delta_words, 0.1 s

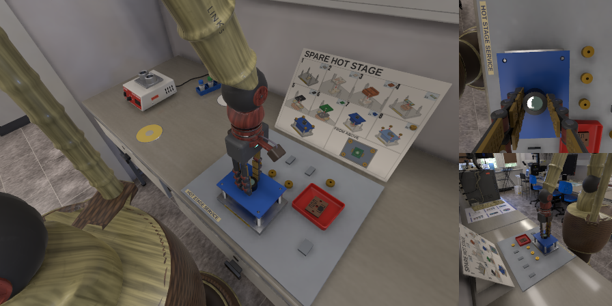R 4 494 356, 0 100 0, 70 0 72, 36. Base. Camera 615, -8 73 68, 99 10 0

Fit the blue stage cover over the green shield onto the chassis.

R down 4 tipaway 0 close 6 B500500500
